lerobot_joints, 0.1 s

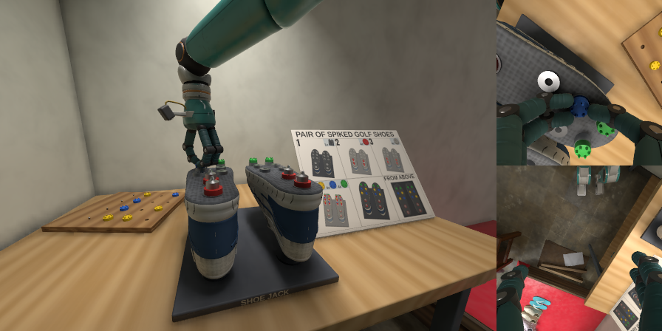R joints 106 60 -48 105 110 -115 -14, 412 -152 347, 0 0 -100, 1 100 0, 126, tips 0 -75 146, 12 74 147, -12 74 147. L joints 123 1 111 120 80 85 0, 359 421 178, 0 -1 -100, -6 100 -1, 14, tips 0 18 129, 12 -14 131, -12 -13 131. Torso joints 456. Base. Head 46 11. Camera 171 67 256, 68 70 -19, 72 -70 0
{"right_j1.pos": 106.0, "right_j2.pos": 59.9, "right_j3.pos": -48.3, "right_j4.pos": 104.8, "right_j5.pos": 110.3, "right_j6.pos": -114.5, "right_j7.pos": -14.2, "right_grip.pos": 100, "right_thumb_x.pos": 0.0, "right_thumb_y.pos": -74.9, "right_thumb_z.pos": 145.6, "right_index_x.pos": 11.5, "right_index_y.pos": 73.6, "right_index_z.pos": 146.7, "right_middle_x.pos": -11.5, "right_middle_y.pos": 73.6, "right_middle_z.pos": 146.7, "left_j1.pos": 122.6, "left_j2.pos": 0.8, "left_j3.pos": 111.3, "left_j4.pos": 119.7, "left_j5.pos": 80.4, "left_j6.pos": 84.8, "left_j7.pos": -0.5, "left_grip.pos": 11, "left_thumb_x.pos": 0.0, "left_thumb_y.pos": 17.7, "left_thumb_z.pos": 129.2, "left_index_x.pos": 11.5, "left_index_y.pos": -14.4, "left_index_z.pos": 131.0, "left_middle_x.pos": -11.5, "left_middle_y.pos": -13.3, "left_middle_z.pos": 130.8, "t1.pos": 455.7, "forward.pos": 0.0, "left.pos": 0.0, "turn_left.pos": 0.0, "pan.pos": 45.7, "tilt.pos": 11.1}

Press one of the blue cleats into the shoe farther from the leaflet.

{"right_j1.pos": 106.0, "right_j2.pos": 59.7, "right_j3.pos": -48.4, "right_j4.pos": 104.7, "right_j5.pos": 110.3, "right_j6.pos": -114.6, "right_j7.pos": -14.2, "right_grip.pos": 100, "right_thumb_x.pos": 0.0, "right_thumb_y.pos": -74.9, "right_thumb_z.pos": 145.6, "right_index_x.pos": 11.5, "right_index_y.pos": 73.6, "right_index_z.pos": 146.8, "right_middle_x.pos": -11.5, "right_middle_y.pos": 73.6, "right_middle_z.pos": 146.8, "left_j1.pos": 121.9, "left_j2.pos": 0.7, "left_j3.pos": 111.9, "left_j4.pos": 119.6, "left_j5.pos": 81.4, "left_j6.pos": 84.4, "left_j7.pos": -0.6, "left_grip.pos": 0, "left_thumb_x.pos": 0.0, "left_thumb_y.pos": 0.7, "left_thumb_z.pos": 118.2, "left_index_x.pos": 11.5, "left_index_y.pos": 1.6, "left_index_z.pos": 121.0, "left_middle_x.pos": -11.5, "left_middle_y.pos": 1.7, "left_middle_z.pos": 121.8, "t1.pos": 455.6, "forward.pos": 0.0, "left.pos": -0.1, "turn_left.pos": 0.0, "pan.pos": 45.7, "tilt.pos": 11.1}
